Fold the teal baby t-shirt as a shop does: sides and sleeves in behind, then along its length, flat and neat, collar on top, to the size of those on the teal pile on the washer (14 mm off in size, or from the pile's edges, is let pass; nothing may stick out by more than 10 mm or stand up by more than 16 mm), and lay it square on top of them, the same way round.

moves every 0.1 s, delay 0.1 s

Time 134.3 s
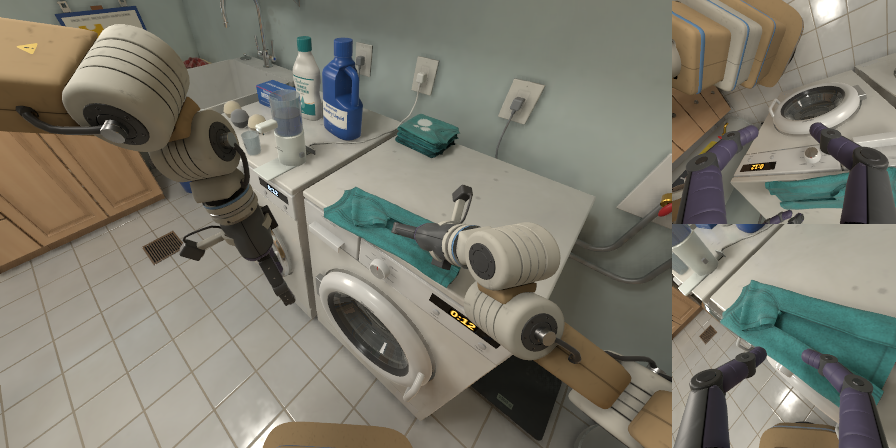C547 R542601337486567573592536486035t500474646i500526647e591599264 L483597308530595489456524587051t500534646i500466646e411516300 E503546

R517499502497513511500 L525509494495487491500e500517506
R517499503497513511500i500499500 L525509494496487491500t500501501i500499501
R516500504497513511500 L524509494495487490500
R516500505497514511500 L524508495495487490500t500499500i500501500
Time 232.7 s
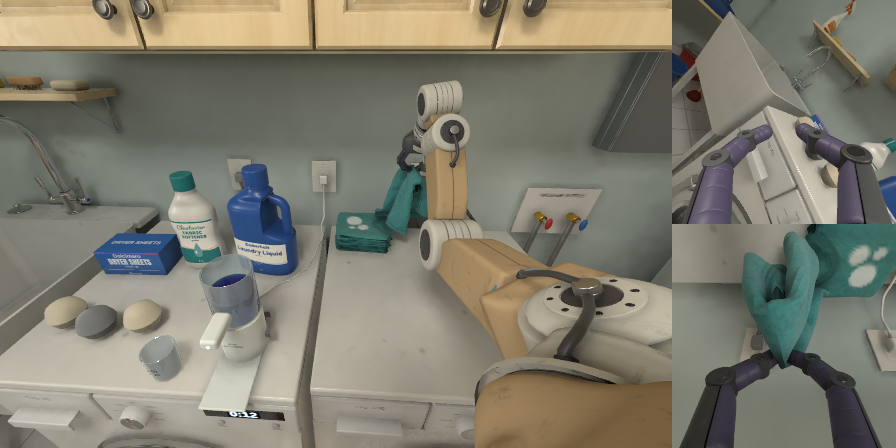C533 R556566424507578562401500512002t500490644i500508644e552572345 L367608273442508581543419539024t500521646i500480646e436618169 E455531

R506510497
R501511498
R497513499
R494514499
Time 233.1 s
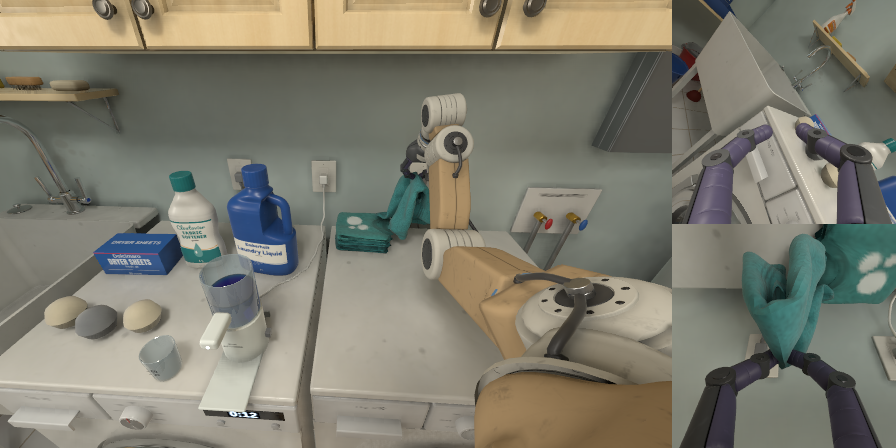C533 R557572424508578562401500512002t500490644i500508644e553577343 L367608273442508581543419539024t500521646i500480646e436618169 E455531

R493513499
R492511499
R491509499500500499500
R489508500500500498500
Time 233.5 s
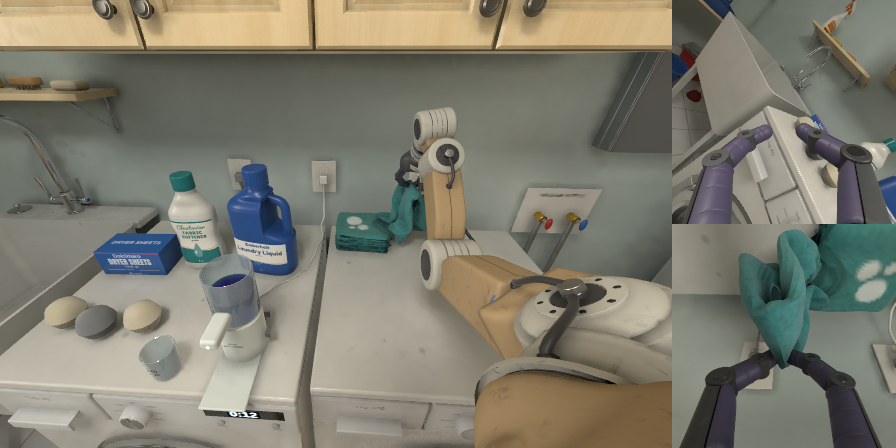C533 R554578424508578562401501512002t500490644i500508644e553581341 L367608273442508581543419539024t500521646i500480646e436618169 E455531

R487507500500500497500
R486506500500500497500
R486506500500499497500
R485506500500499498500
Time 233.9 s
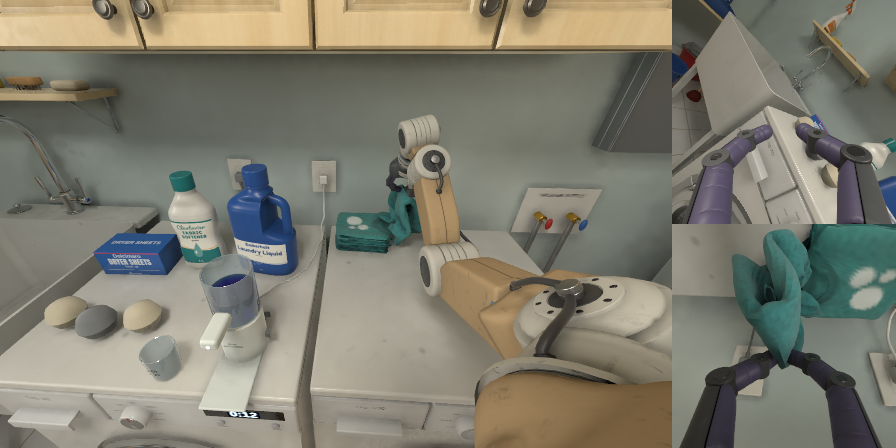C533 R548582425512578561401506512002t500490644i500508644e552582340 L367608273442508581543419539024t500521646i500480646e436618169 E455531

R485506500500500498500
R485505500500500498500
R485505500500500497500
R486506500500500497500
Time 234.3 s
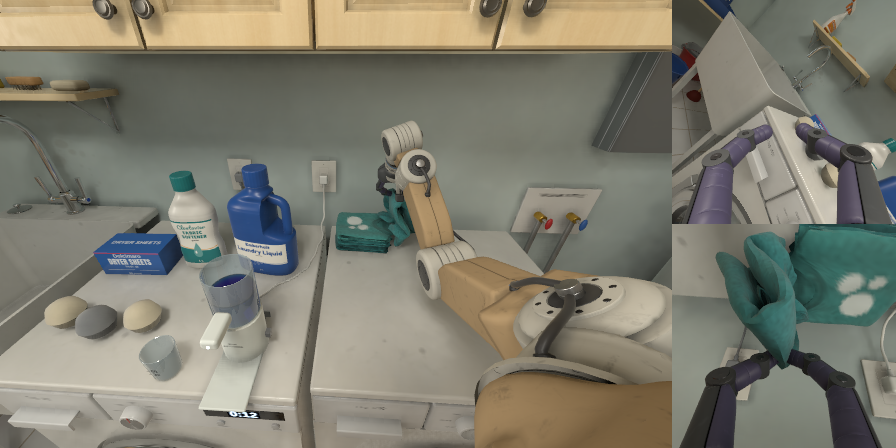C533 R542585425515578561401509511002t500490644i500508644e551582340 L367608273442508581543419539024t500521646i500480646e436618169 E455531

R487506500500500497500
R486506500499499497500
R486507500499499497500
R486507500500500497500
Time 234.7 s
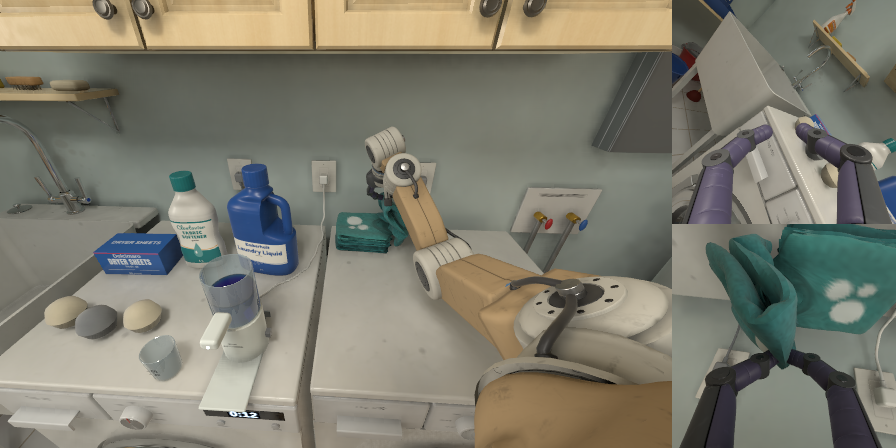C533 R537589426518578560402514511002t500490644i500508644e550581341 L367608273442508581543419539024t500521646i500480646e436618169 E455531

R487507500500500497500
R487506500500500497500
R487507500500500497500
R487507500500500497500
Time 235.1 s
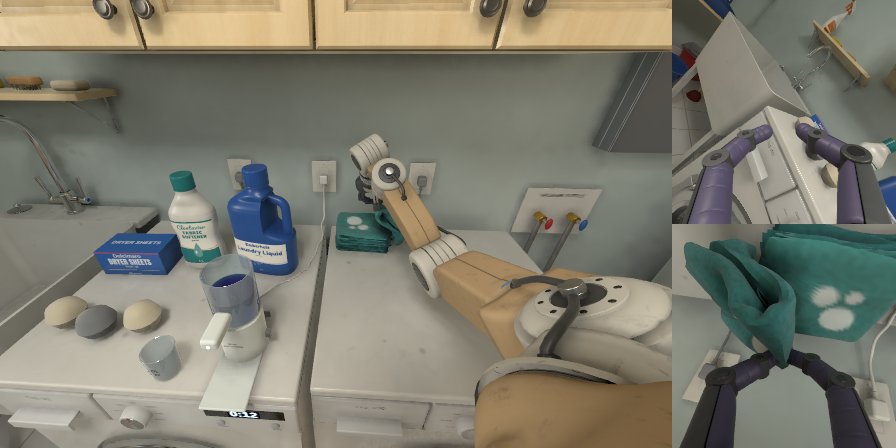C533 R532592427522577560402519511002t500489644i500508644e549581341 L367608273442508581543419539024t500521646i500480646e436618169 E455531

R487506500
R492503500500499499500
R497500499
hold
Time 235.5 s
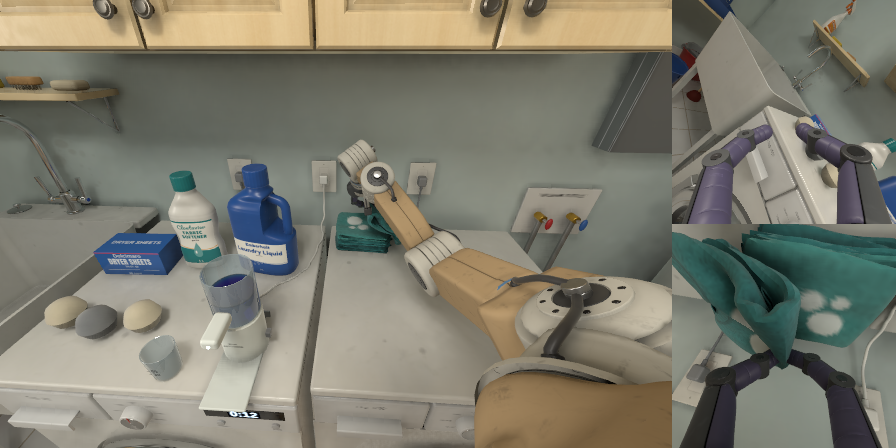C533 R528595428524577560403521511002t500489644i500508644e548580342 L367608273442508581543419539024t500521646i500480646e436618169 E455531

R500498498500500500500
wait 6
R499501498500501498500
R496505498500501497500
R495506499500500497500
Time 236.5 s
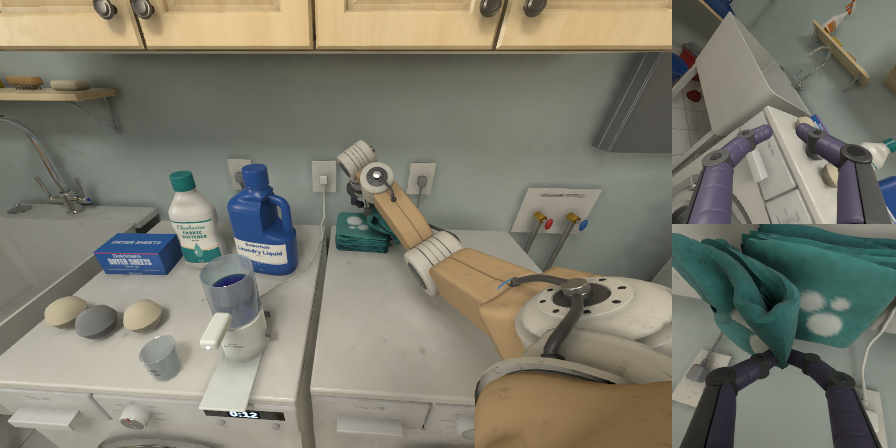C533 R527595428525577559403522511002t500489644i500508644e547579342 L367608273442508581543419539024t500521646i500480646e436618169 E455531

R495506499501499498500
R495506499501500498500
R494505499500500497500
R493504499500500497500
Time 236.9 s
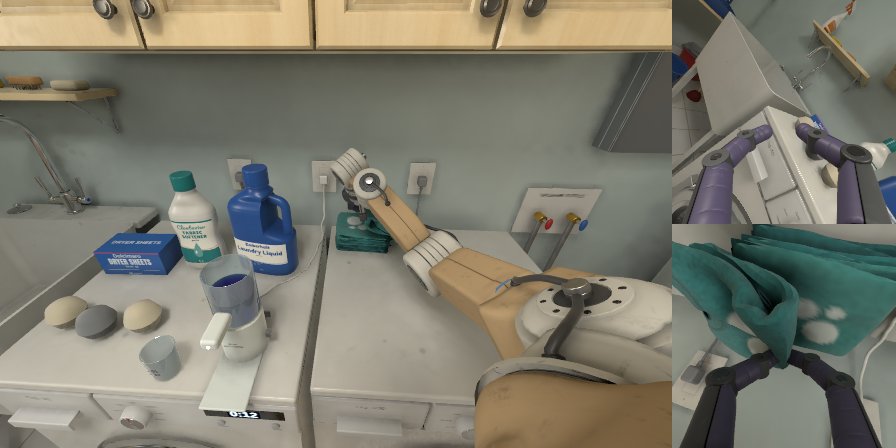C533 R525599428528575560404527512002t500489644i500508644e546579342 L367608273442508581543419539024t500521646i500480646e436618169 E455531

R493505498500500497500
R494506498501500497500
R494506499501499497500
R493505499500499497500
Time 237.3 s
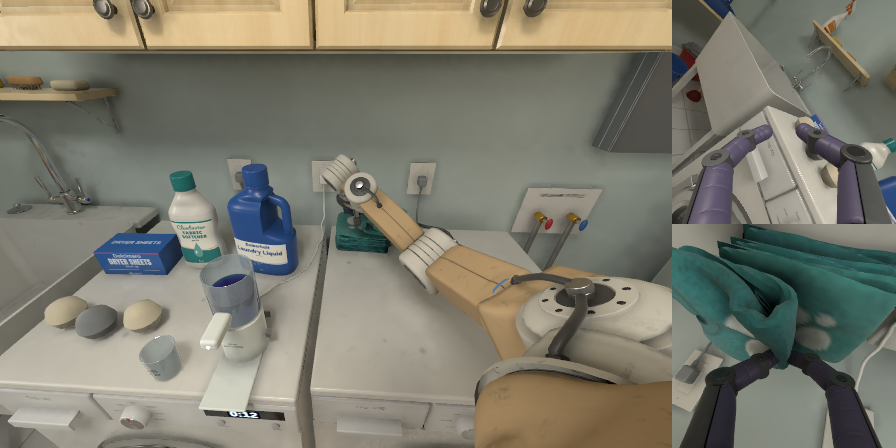C533 R523602428532573560406531512002t500489644i500508644e545578342 L367608273442508581543419539024t500521646i500480646e436618169 E455531

R492505499500500497500
R492504499500500497500
R493503500501500497500
R492502499501499498500
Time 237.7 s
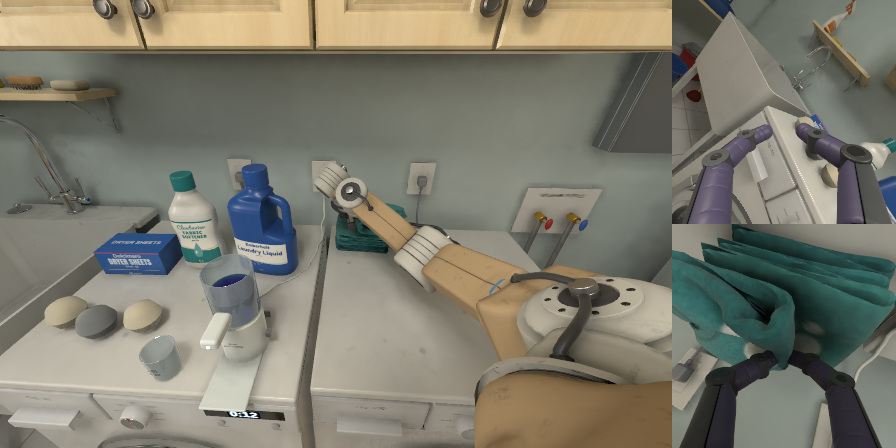C533 R520604428534572560407535511002t500489644i500508644e543577342 L367608273442508581543419539024t500521646i500480646e436618169 E455531

R492501499
R492500499
R492499500
R491500500
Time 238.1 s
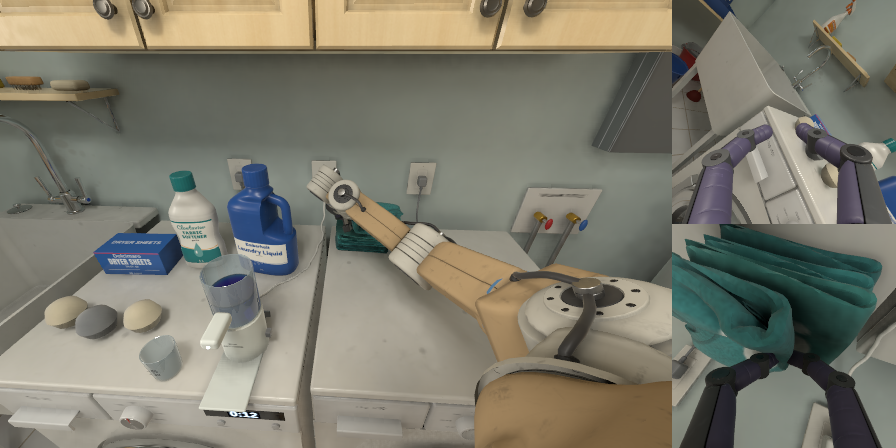C533 R516606429535571561408537511002t500489644i500508644e539576343 L367608273442508581543419539024t500521646i500480646e436618169 E455531

R490499499
R490499499500500501500
R491498499
R494498499
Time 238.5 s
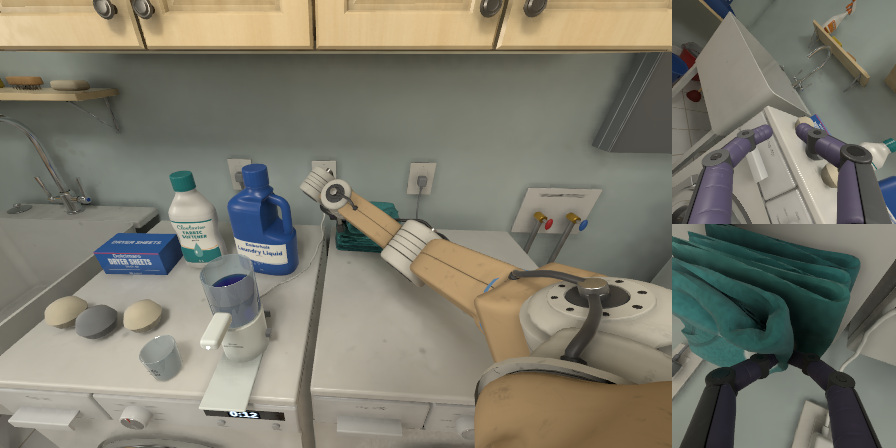C533 R513606429535571561407536511002t500489644i500508644e536574343 L367608273442508581543419539024t500521646i500480646e436618169 E455531

hold
hold
hold
hold
R499498499501500501500
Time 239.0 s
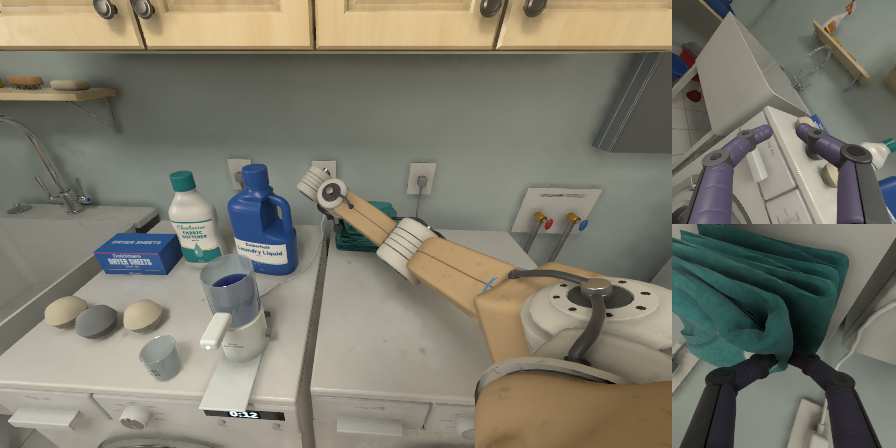C533 R511606430535572561407536511002t500489644i500508644e535573343 L367608273442508581543419539024t500521646i500480646e436618169 E455531

R496499499501500502500
R494499499501500502500
R494499499501500502500
R494498499501500503500
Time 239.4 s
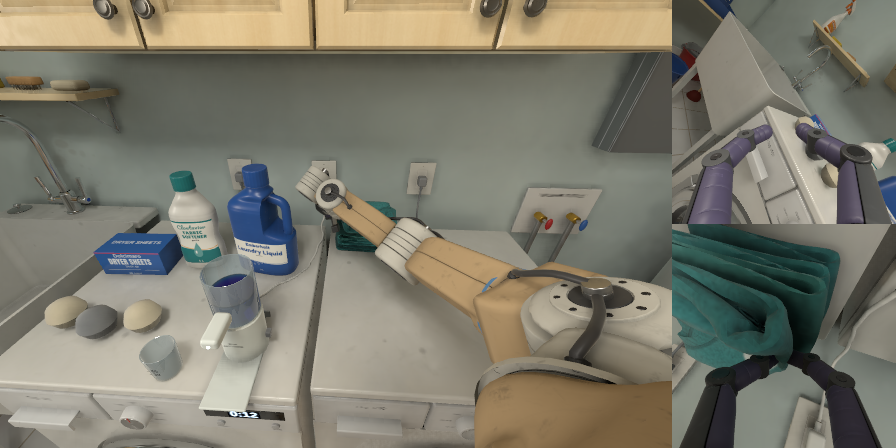C533 R509607430533572561407534511002t500489644i500508644e534573343 L367608273442508581543419539024t500521646i500480646e436618169 E455531

R495498499t500518491
R496498499t500511495i500485492
R497497499t500497499i500502499
R498497499t500488501i500515502
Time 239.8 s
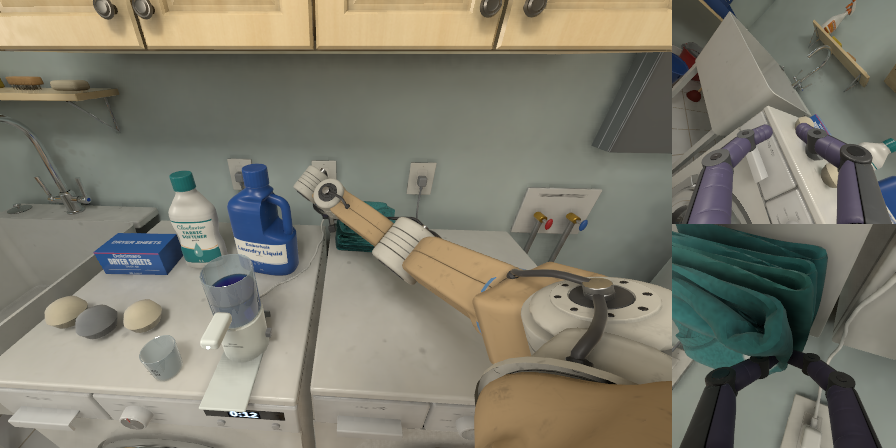C533 R507606430532572562406532512003t500489645i500508644e533573342 L367608273442508581543419539024t500521646i500480646e436618169 E455531

R498497499t500486502i500517503
Rt500489502i500515503
R498497498t500496501i500506501
R498497498i500501500
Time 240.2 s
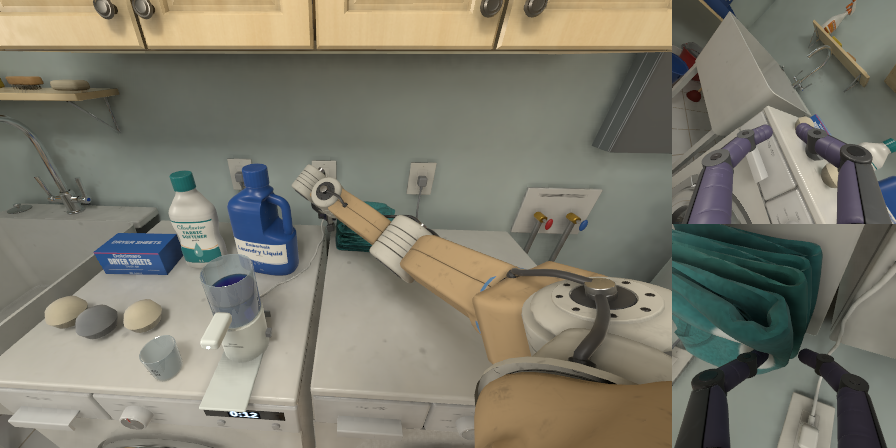C533 R506606431532572562406532512033t500475646i500524647e532572342 L367608273442508581543419539024t500521646i500480646e436618169 E455531

R498495498t500501500
R499491496
R500486494
R500481492
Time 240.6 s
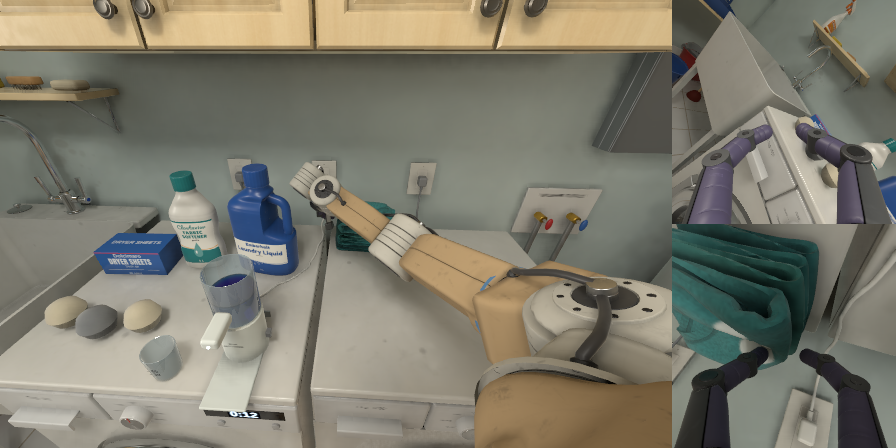C533 R505603430531572562406531511033t500475646i500524647e532571343 L367608273442508581543419539024t500521646i500480646e437618169 E455531

R501477490500499500500
R505478491500495498500
R510481493501491495500
R514484495501489494500
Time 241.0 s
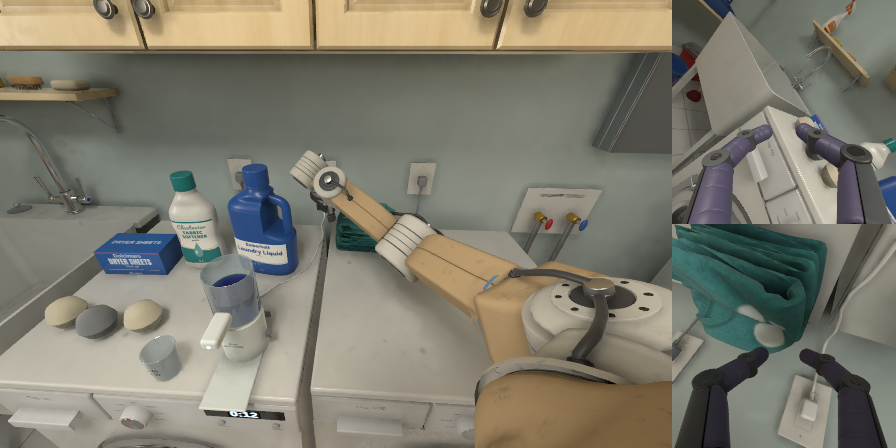C533 R506596427530571564406533507032t500475646i500524647e534572343 L367608273442508581543419539024t500521646i500480646e437618169 E455531

R514484495501489493500
R514485495502489493500
R514487494502489493500
R515489494501489494500
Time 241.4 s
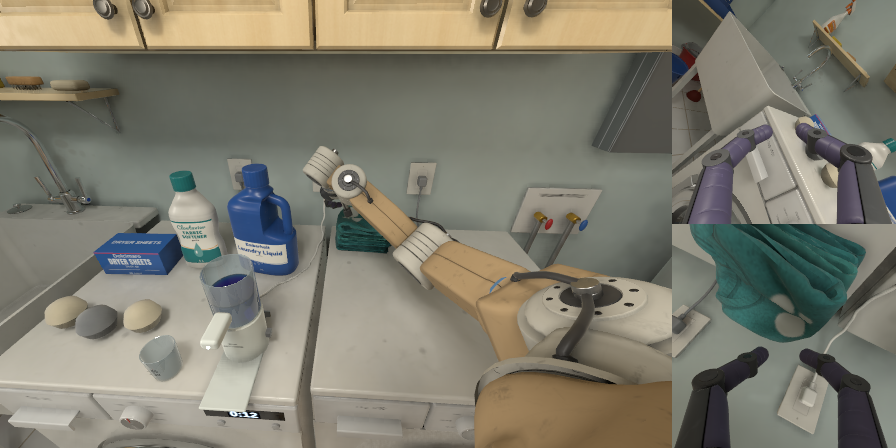C533 R512590426525567570410542493032t500475646i500524647e542576343 L367608273442508581543419539024t500521646i500480646e436618169 E455531

R516490495501489494500
R516493495502489494500
R517495495502489493500
R518497495501489493500
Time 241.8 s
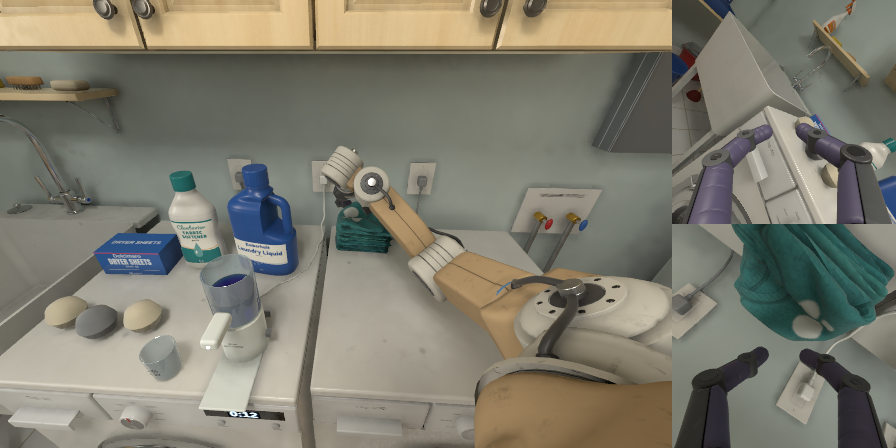C533 R519587424519563575417551478032t500475646i500524647e551583340 L367608274442508581544419539024t500521646i500480646e436618169 E455531

R518498495501488493500
R518499495502488493500
R519499494502488493500
R520498494502488493500
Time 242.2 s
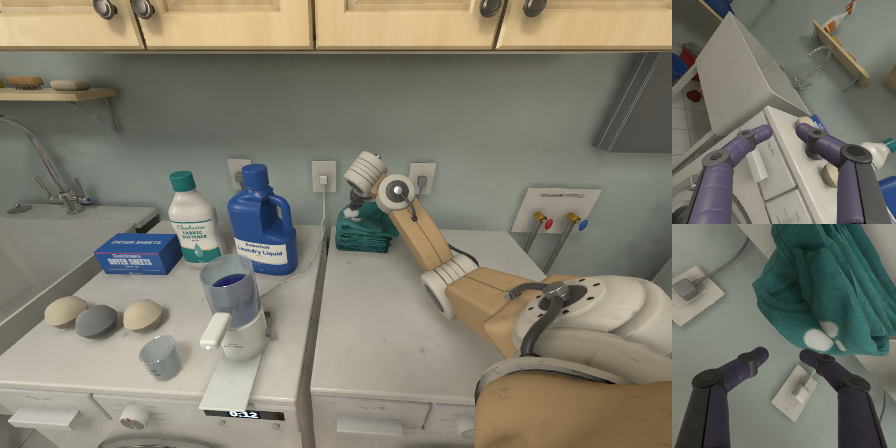C533 R525587422512560579426559466032t500475646i500524647e555588336 L367608274442508581544419539024t500521646i500480646e436618169 E455531

R521498494502489493500
R521498494502489493500
R522499494501488493500
R521499495501488493500
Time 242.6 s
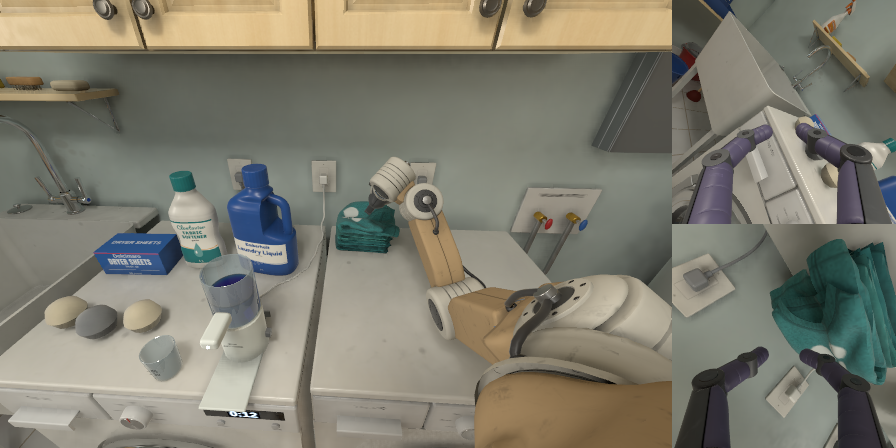C533 R534587420504558581439566456032t500475646i500524647e556596330 L367608274442508581544419539024t500521646i500480646e436618169 E455531

R521498495502488493500
R521498495502489493500e477508491
R522498494502489493500
R521498494501489493500
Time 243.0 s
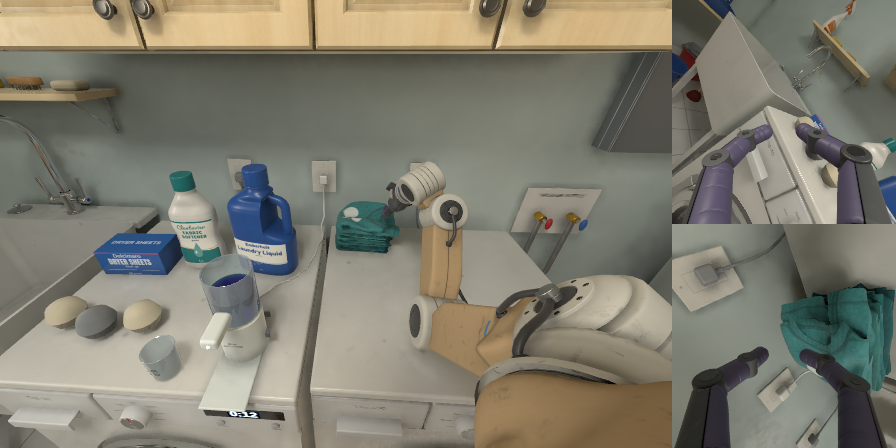C533 R543587419493556582457573447032t500475646i500524647e543600326 L367608274442508581543419539024t500521646i500480646e436618169 E455531

R520498495501489493500
R519501495501490493500
R519504495502491494500
R519507496501491494500
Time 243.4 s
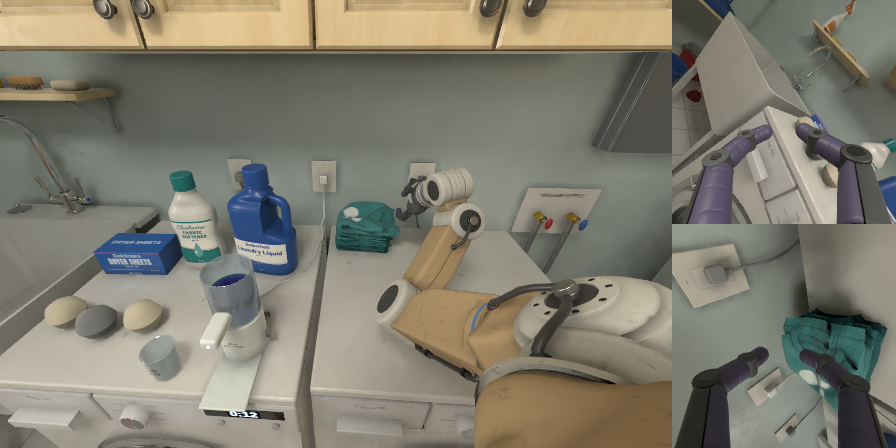C533 R550588417486556582470577443032t500475646i500524647e533596328 L367608274442508581543419539024t500521646i500480646e436618169 E455531

R518508496501490494500e493478515
R519510496501490494500e498477516
R518511496501490494500e504480516
R518512497501490494500e511480517
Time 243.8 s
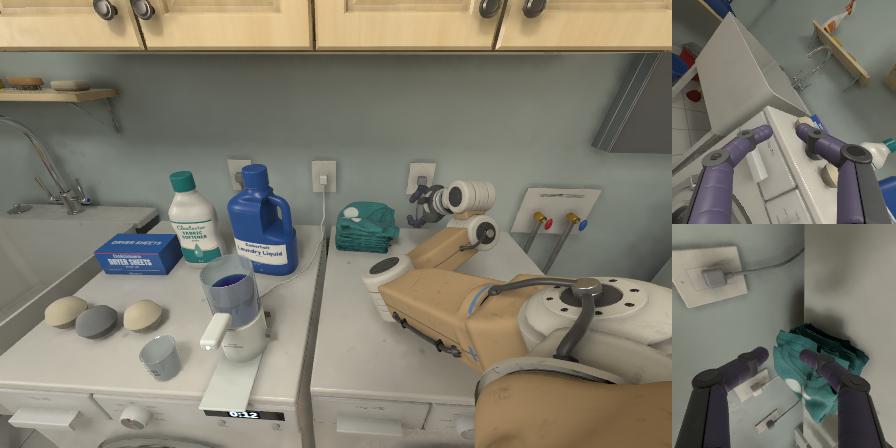C533 R558594416478555580487580441032t500475646i500524647e528584336 L367608274442508581543419539024t500521646i500480646e436618169 E455531

R516511497501491494500e518481517
R511506498e515489510
hold
R500498498499499500500
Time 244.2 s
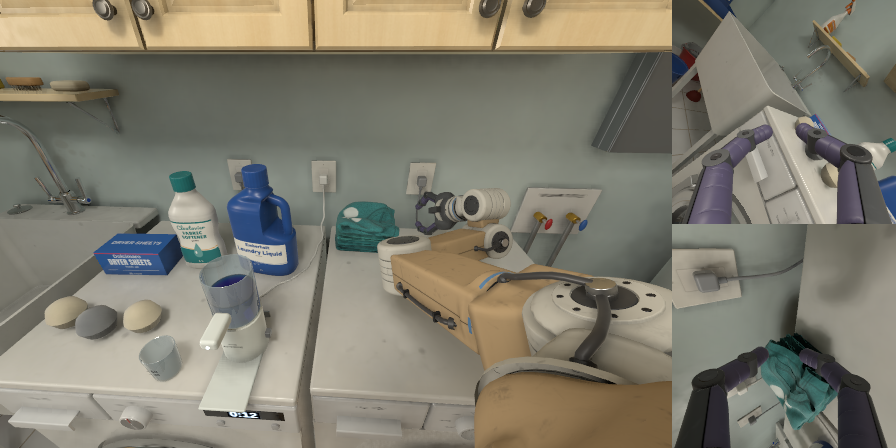C533 R562597416475556579496581442032t500475646i500524647e532578340 L367608274442508581544419539024t500521646i500480646e436618169 E455531

hold
R500498498500500500500
hold
hold
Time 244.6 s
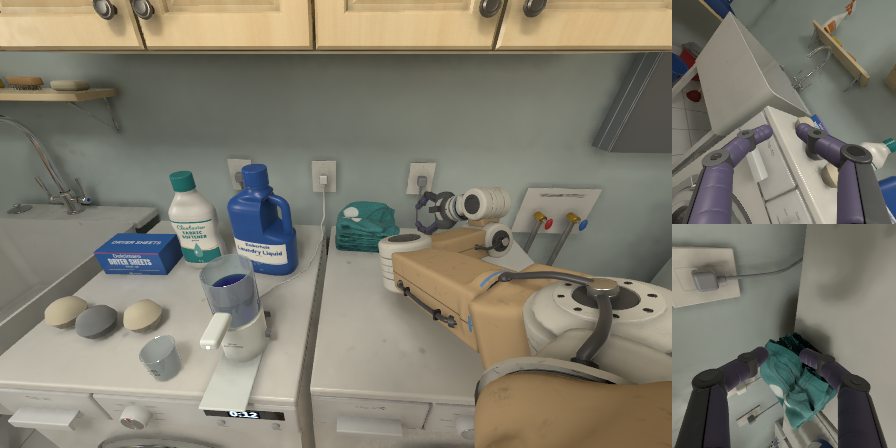C533 R562597416474556579497581441032t500475646i500524647e533578341 L367608274442508581544419539024t500521646i500480646e436618169 E455531

hold
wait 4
R499492496499505503500i500499500
R498487495499510505500e490511491
R496485496499512506500e491519487
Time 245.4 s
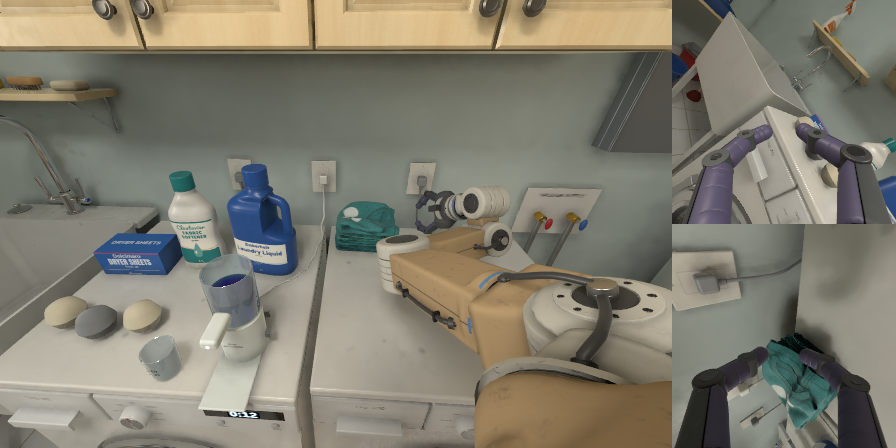C533 R562596416477556579492580441032t500475646i500524647e532578340 L367608274442508581544419539024t500521646i500480646e436618169 E455531

R495485498498512507500t500502499i500498499e496524485
R494486498498513507500t500501500i500499500e501524486
R493487498499513507500e506524486
R493488499499512507500
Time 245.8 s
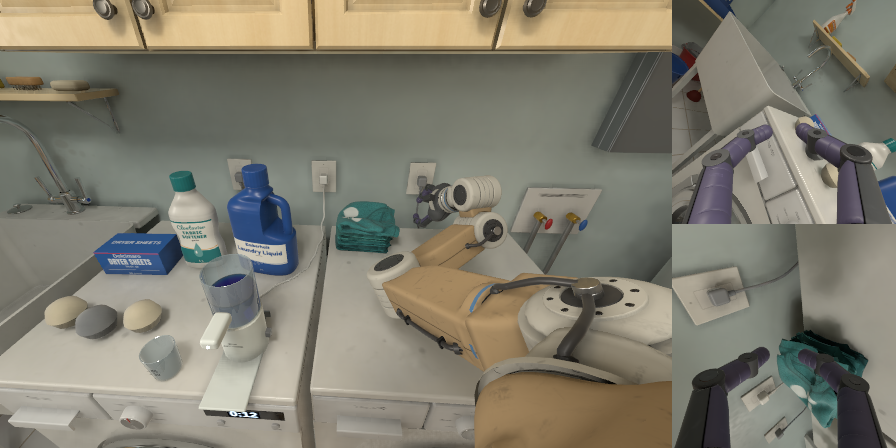C533 R560590415486557581474577442030t500476646i500523646e530585335 L367608274442508581543419539024t500521646i500480646e436618169 E455531

R493489500499512507500
R493491500499512507500
R492493499499512507500
R491494500499512507500
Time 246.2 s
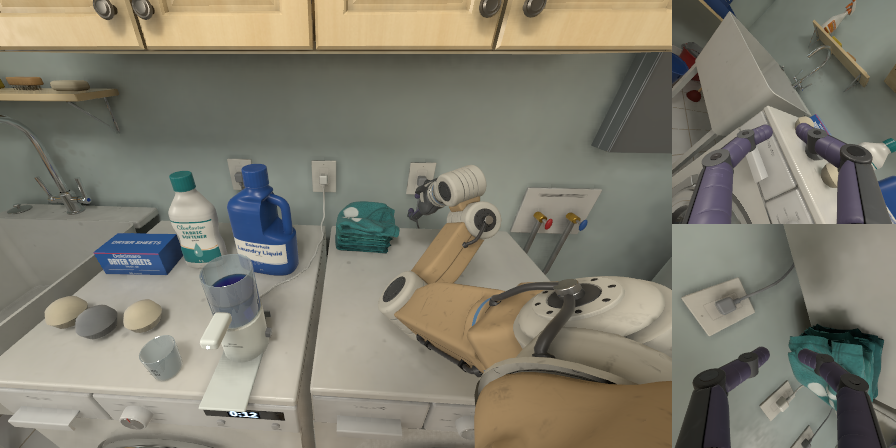C533 R557587416495558582456572446030t500476646i500523647e535594331 L367608274442508581543419539024t500521646i500480646e436618169 E455531

R490495500499512507500
R489496501498512507500
R489496501498512507500
R488497502499512507500
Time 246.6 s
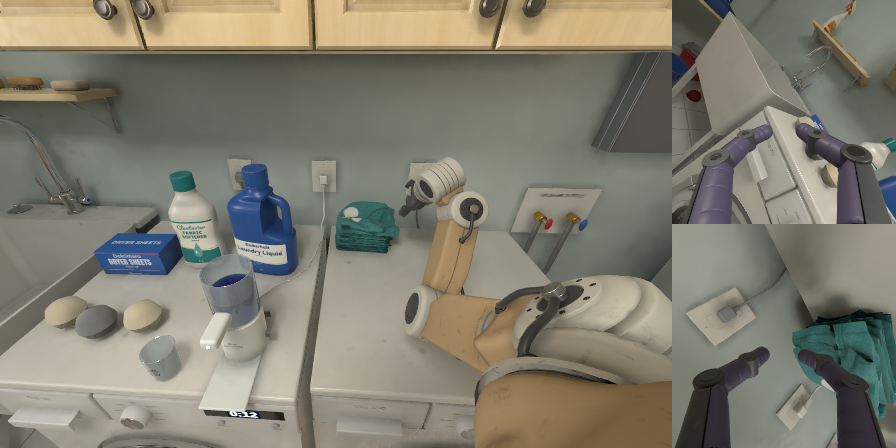C533 R552586417505560580439565455030t500476646i500523647e548598329 L367608274442508581543419539024t500521646i500480646e436618169 E455531

R486497502499512507500t500501500
R485497502498512507500
R484496502498512507500
R483496503499512507500
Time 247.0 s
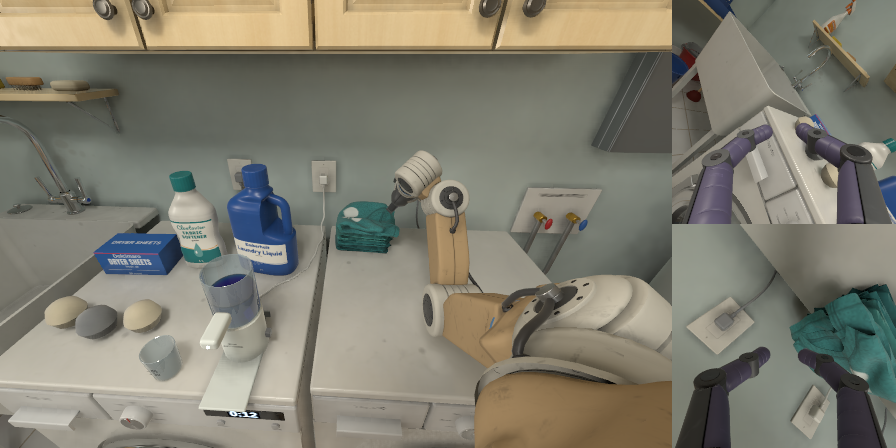C533 R547586418513563577426558466029t500477646i500523647e554595331 L367608274442508581543419539024t500521646i500480646e436618169 E455531

R482497503499512507500
R481497503498512507500
R480497503498511507500
R478497504498512507500
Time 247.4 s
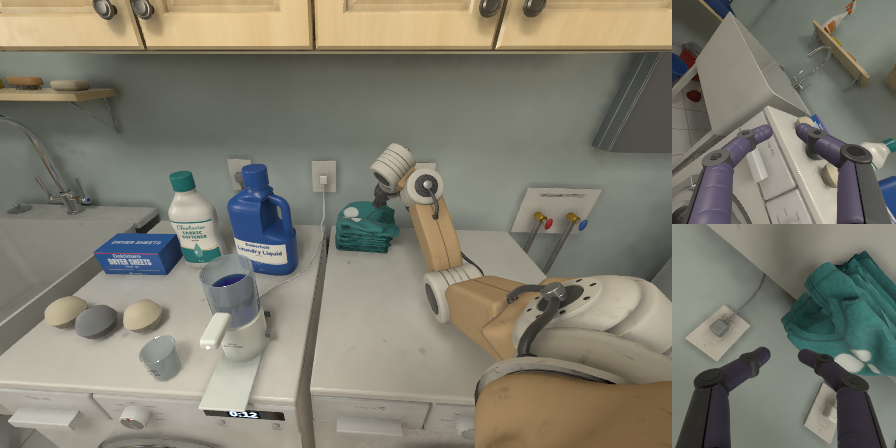C533 R539585420521566572416549479029t500477646i500523647e554589336 L367608274442508581543419539024t500521646i500480646e436618169 E455531

R477498505498512507500
R476499505499511507500
R473500506499511507500
R468503508498512507500
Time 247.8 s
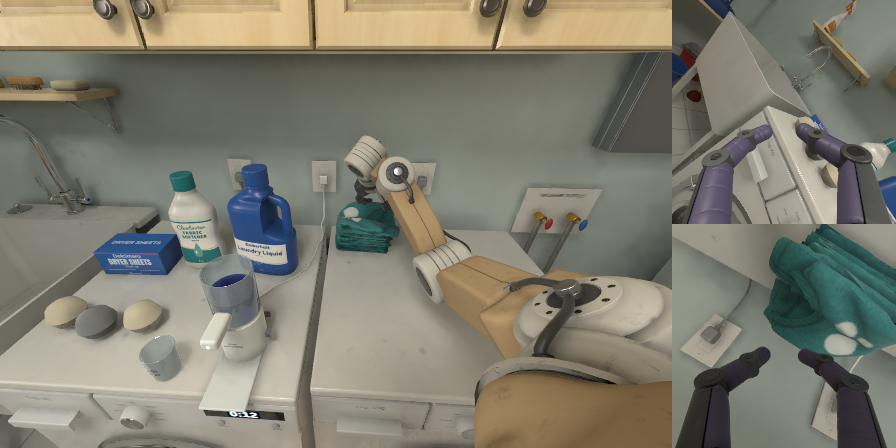C533 R529586423526570566409540493029t500477646i500523647e549581341 L367608274442508581543419539024t500521646i500480646e436618169 E455531

R464505509498512508500
R461507510499512508500
R463507510499510507500
R477503505499506504500
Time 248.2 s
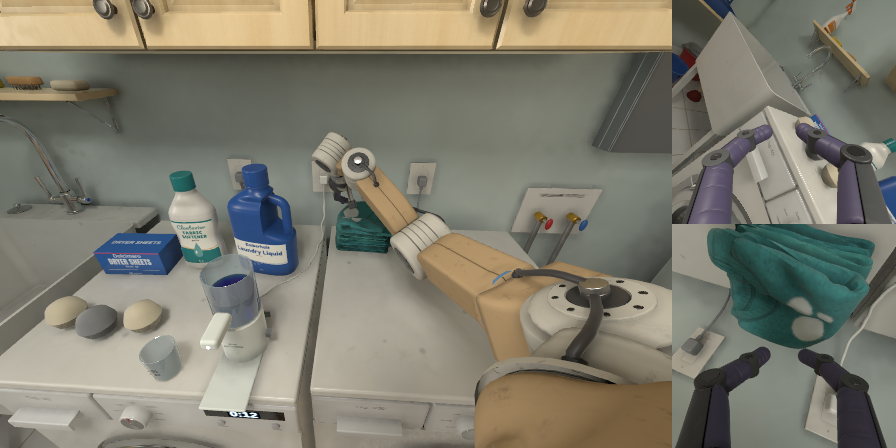C533 R516589427530574560406532508029t500477646i500523647e541572344 L367608273442508581543419539024t500521646i500480646e436618169 E455531

R490500501500502502500
hold
hold
hold
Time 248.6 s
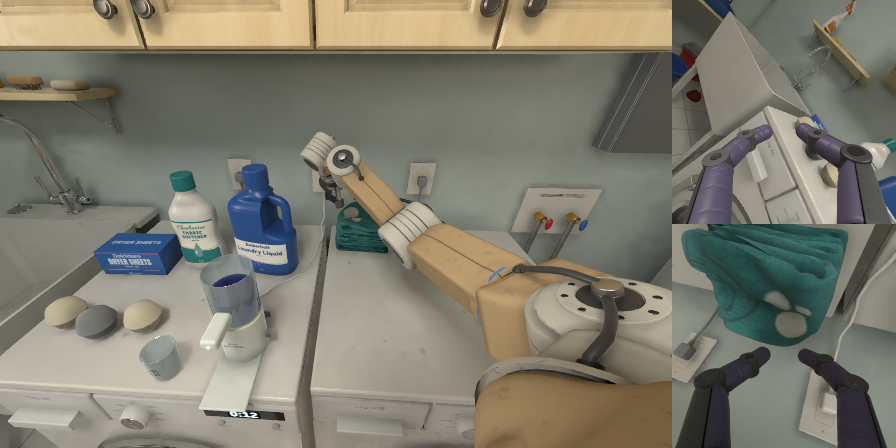C533 R512590429530575559405530511029t500477646i500523647e535567345 L367608273442508581543419539024t500521646i500480646e436618169 E455531

hold
hold
R500499499
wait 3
R499499498
R498500498
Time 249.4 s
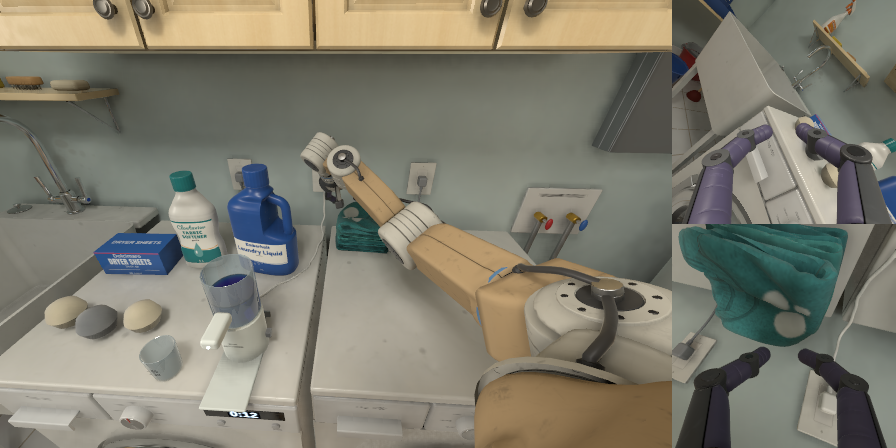C533 R512590429530575559405530511029t500477646i500523647e535567345 L367608273442508581543419539024t500521646i500480646e436618169 E455531

R497501498
R496502499
R496502499
R496502499
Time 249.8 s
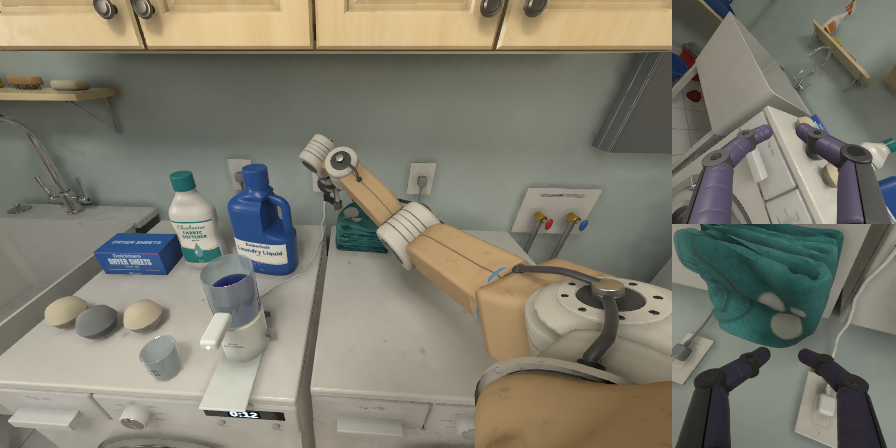C533 R510592429530575559405529511029t500477646i500523647e534566345 L367608273442508581543419539024t500521646i500480646e436618169 E455531

R496502499
R496502499
R497503498
R497504498
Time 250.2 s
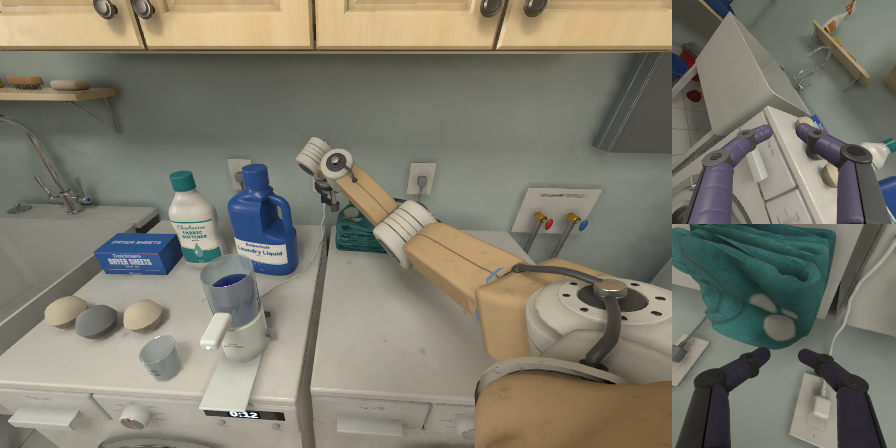C533 R508593430530575559405530511029t500477646i500523647e533566345 L367608273442508581543419539024t500521646i500480646e436618169 E455531

R497504498
R498503499
R498503499
R498503498
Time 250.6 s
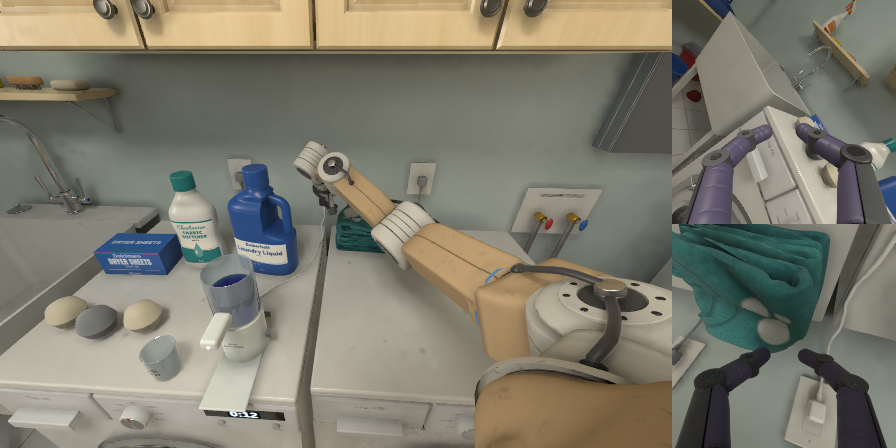C533 R507596430530575559405530511029t500477646i500523647e532566344 L367608273442508581543419539024t500521646i500480646e436618169 E455531

R498503498
R499504498
R499504498
R500505498
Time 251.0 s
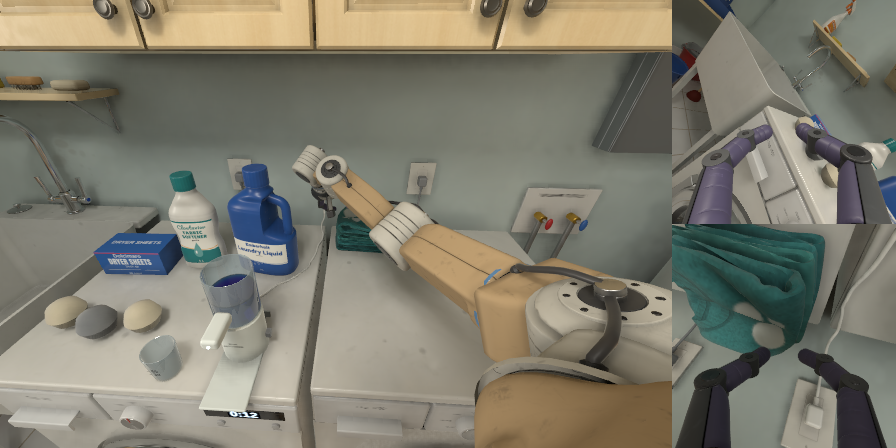C533 R506598430530575559405530511029t500477646i500523647e531567344 L367608273442508581543419539024t500521646i500480646e436618169 E455531

R500504499
R500504499
R500503498
R500504498
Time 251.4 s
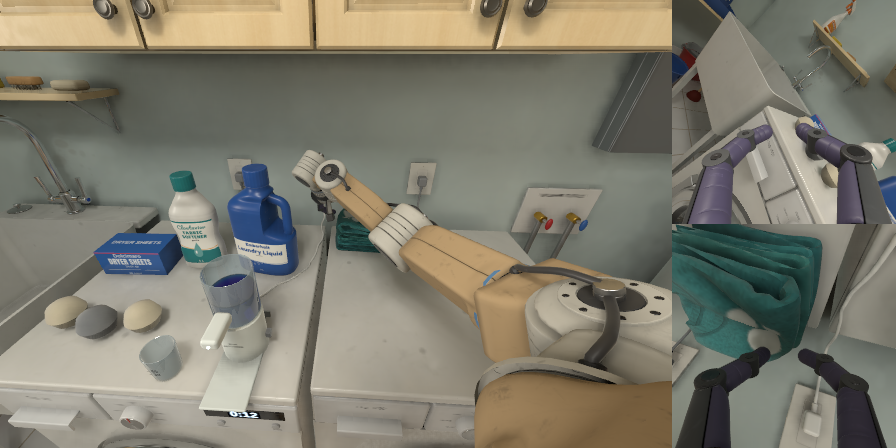C533 R506601430530575559405530511029t500477646i500523647e531567344 L367608273442508581543419539024t500521646i500480646e436618169 E455531

R500504498
R500504498
R500504498
R501504498
